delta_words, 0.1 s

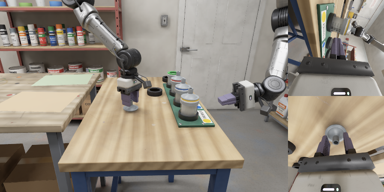R -57 311 720, 0 100 0, -59 0 -81, 40. L 289 278 640, -97 25 -3, -25 -97 -1, 0. Base. Camera 1210, 0 37 93, 100 0 0

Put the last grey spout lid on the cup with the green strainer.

R left 1 down 5 near 1 tipaway 0 close 29 L right 0 open 1 B500500500
